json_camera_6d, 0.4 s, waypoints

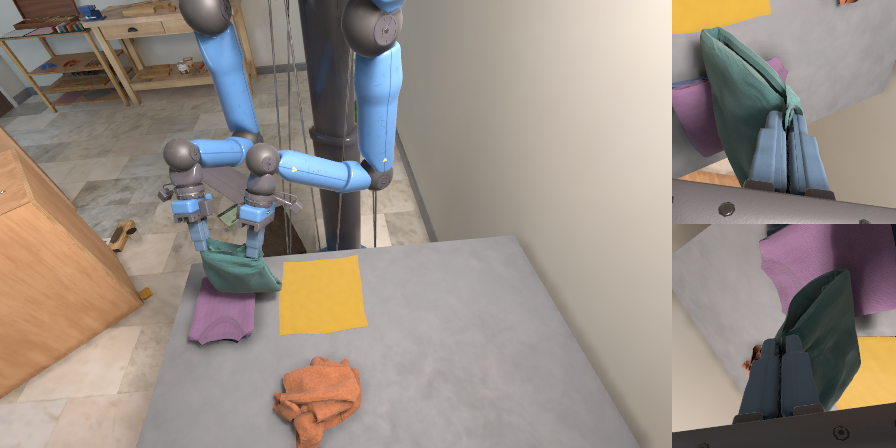R -335 53 787, 10 95 28, 19 -30 94, 6. L -200 67 762, -18 93 33, -19 29 -94, 6. Base. Camera 1643, -6 -68 -73
{"right": {"position": [-0.335, 0.053, 0.787], "rotation": [-0.977, 0.040, 0.211, 0.190, -0.297, 0.936], "gripper": 0.006}, "left": {"position": [-0.200, 0.067, 0.762], "rotation": [0.965, 0.229, -0.127, -0.192, 0.294, -0.936], "gripper": 0.006}, "base": [0.000, 0.000, 0.000]}

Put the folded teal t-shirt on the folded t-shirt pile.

{"right": {"position": [-0.335, 0.052, 0.787], "rotation": [-0.977, 0.039, 0.212, 0.191, -0.295, 0.936], "gripper": 0.006}, "left": {"position": [-0.200, 0.066, 0.763], "rotation": [0.965, 0.229, -0.128, -0.193, 0.294, -0.936], "gripper": 0.007}, "base": [0.000, 0.000, 0.000]}
